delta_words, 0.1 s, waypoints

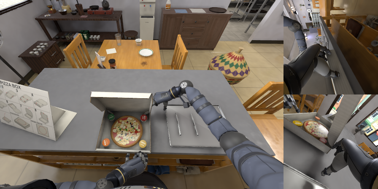R 88 607 391, -23 97 -3, -97 -23 -7, 65, tips 15 -12 123, 11 92 126, 6 44 74, -10 40 66, -21 39 59. L -21 643 137, 4 62 79, -100 2 4, 51, tips 18 0 125, 18 -89 126, 6 -43 74, -10 -40 66, -21 -39 59. Base. Camera 679, 0 77 64, 100 0 0

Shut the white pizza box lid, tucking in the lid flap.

R left 23 down 6 near 12 ccw 8 open 1t500500500i511502501m500500500r500500500l500499500 L left 4 down 1 away 18 tipaway 1 ccw 3 tipleft 1 close 2t497499500i496503500r500500500l501500500 B500500500
